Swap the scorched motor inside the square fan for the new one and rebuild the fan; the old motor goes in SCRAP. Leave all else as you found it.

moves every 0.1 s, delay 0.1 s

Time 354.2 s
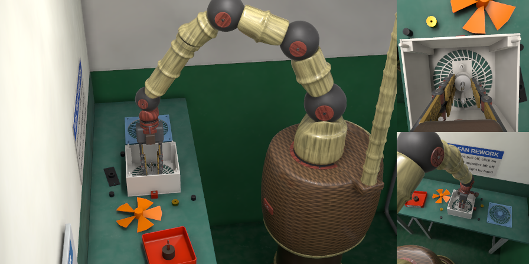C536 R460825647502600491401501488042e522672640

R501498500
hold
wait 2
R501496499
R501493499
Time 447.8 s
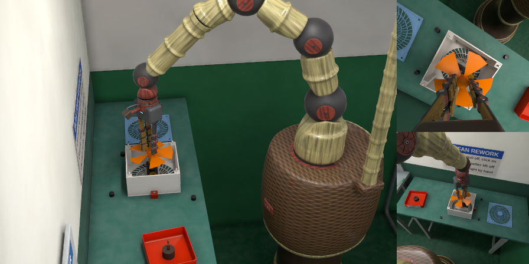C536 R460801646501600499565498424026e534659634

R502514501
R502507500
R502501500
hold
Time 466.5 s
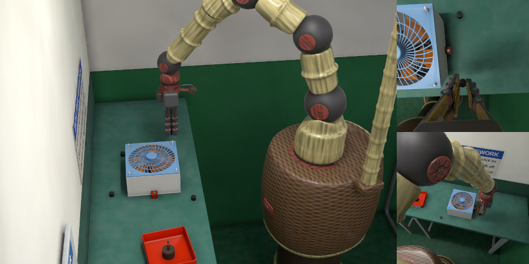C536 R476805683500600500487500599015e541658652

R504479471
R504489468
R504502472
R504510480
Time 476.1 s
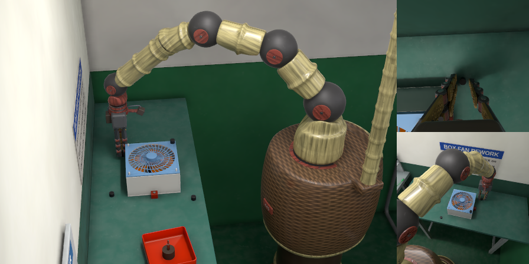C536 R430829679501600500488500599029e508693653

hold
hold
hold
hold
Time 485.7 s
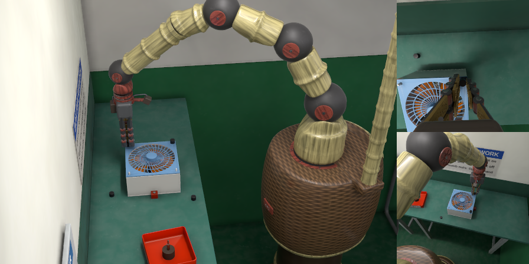C536 R438806664502600500487500599015e518673643

R499500500
hold
R501500500
R502500500
R503500500
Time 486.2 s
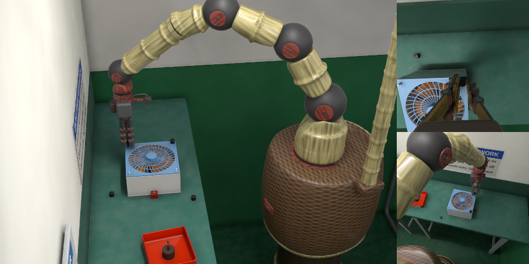C536 R438806664501600500487500599015e519673644

R504500500
hold
R504501500
R504501499
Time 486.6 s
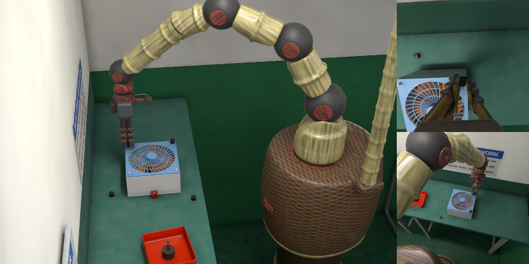C536 R438806664501600500487500599015e519672644

hold
R504500500
hold
R505501501
hold
R506501502
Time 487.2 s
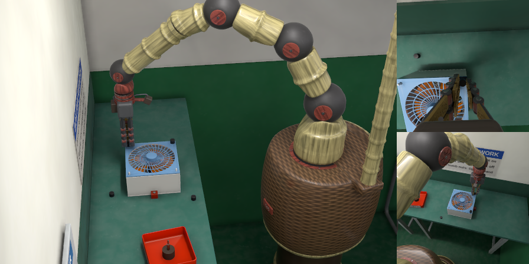C536 R438806664500600500487500599015e520672644

R507501502
R508501501
R507502500500500500500
R505502499
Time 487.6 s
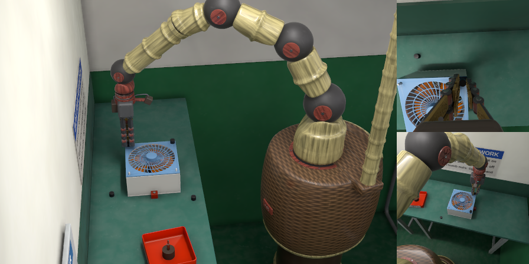C536 R438806664499600499487500599015e520671644

R504503498500501500500
R504504499500501501500
R503503499
R503501499
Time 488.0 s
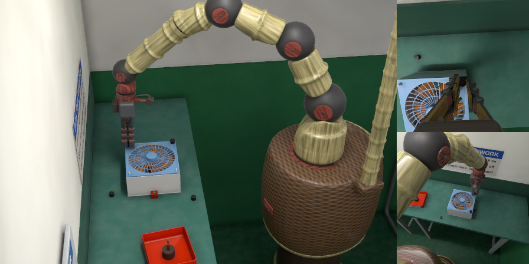C536 R438806664496600499488500599015e521671644

R502500498
hold
R502501498
hold
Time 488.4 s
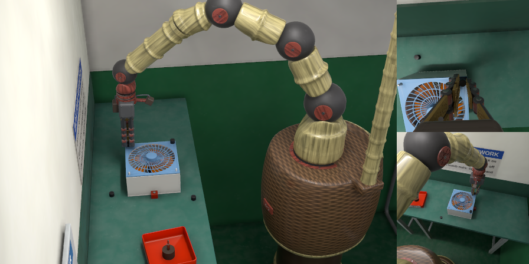C536 R438806664497600500488500599015e521671644

R503501498
hold
R504501496
hold
R504501495
R503501496
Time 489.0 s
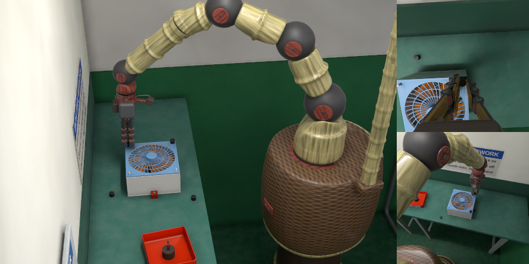C536 R438806664497600500488499599015e521670643

R503501497500500500500
R502502499
R502501499501500501500
R502500500
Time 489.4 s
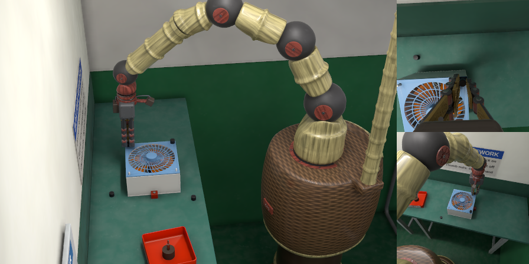C536 R438806664496600501488498599015e521670643

R502498501500500500500
hold
R502499501
hold
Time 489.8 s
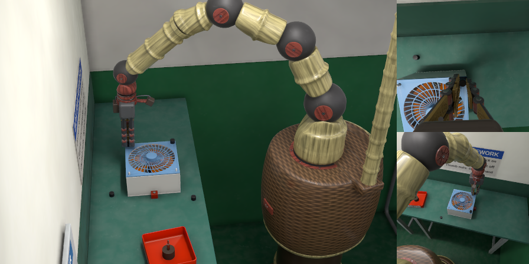C536 R438806664496600501488498599015e521670643

R502500501
R502500500
R501500499
hold
R500501499
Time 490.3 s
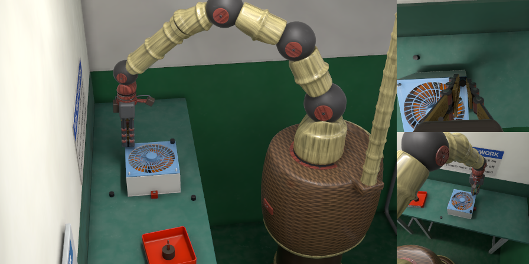C536 R438806664496600501488498599015e521670643

R499500498
hold
R498500498
R496500498
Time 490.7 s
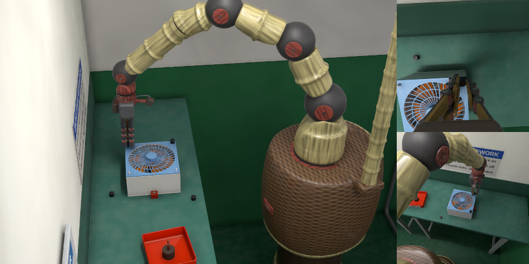C536 R438806664497600502488498599015e520671643

hold
hold
R498500499
R500499499
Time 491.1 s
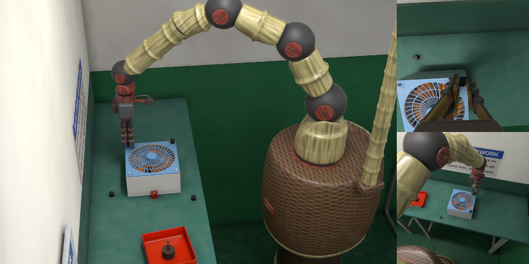C536 R438806664498600502488498599015e520672643

R501499499
R503500500
R504500500
R505500500
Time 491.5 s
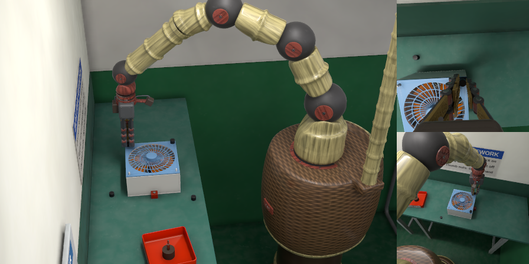C536 R438806664496600502488498599015e521670643

hold
hold
hold
hold
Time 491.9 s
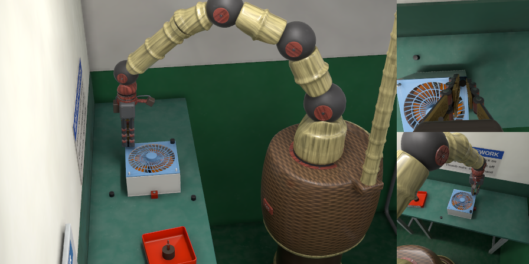C536 R438806664496600501488498599015e522670643

R503500500
R503501500
R503501501
R502501502
R502501503
R502501504
hold
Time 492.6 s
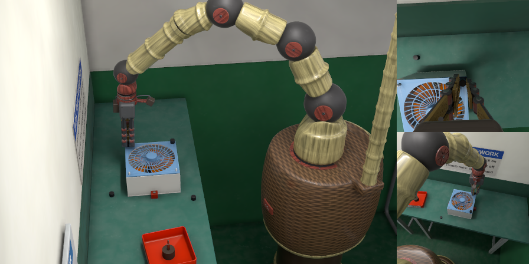C536 R438806664496600501488499599015e521670644

R502500504
R502499502
R502497501
R502498499
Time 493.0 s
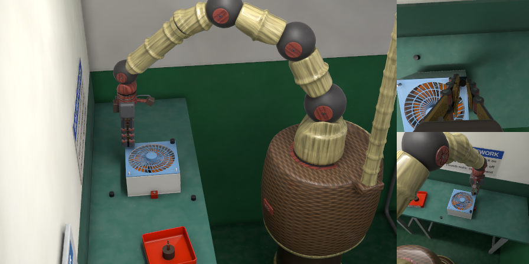C536 R438806664496600501488499599015e521670643

R502499498
R502500498
hold
R501500498
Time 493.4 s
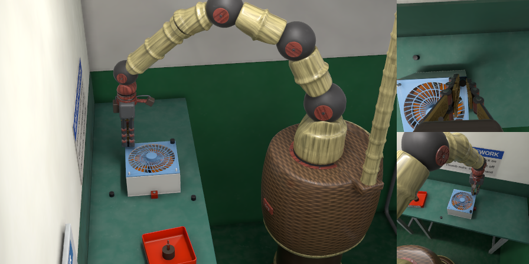C536 R438806664496600502488498599015e521670643

hold
R501501498
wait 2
R502500499
R502500500
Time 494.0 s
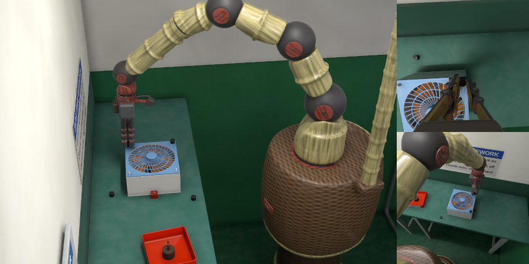C536 R438806664496600502488498599015e521670643

hold
R504501500
R504501501
R505500501
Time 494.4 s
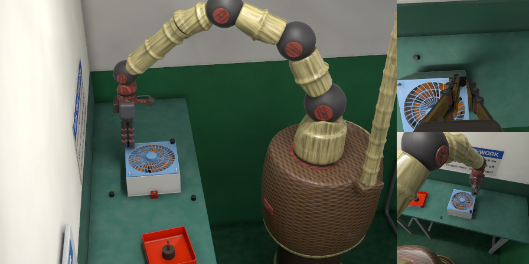C536 R438806664496600502488498599015e521670643

R505500501
R507501501
R508501502
R507501501
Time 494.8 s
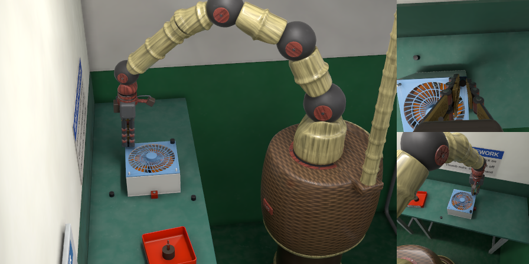C536 R438806664495600501488498599015e522669643

R506502501
R505502500
R503502499
R502502498
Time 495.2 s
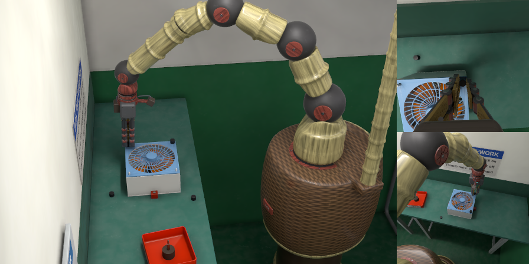C536 R438806664495600501488498599015e522670643

R501502498
R500502497
hold
R500502498
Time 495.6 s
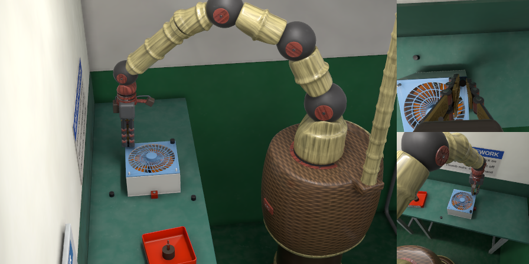C536 R438806664496600502488498599015e521671643

R500501498
hold
R501501498
R502500497
hold
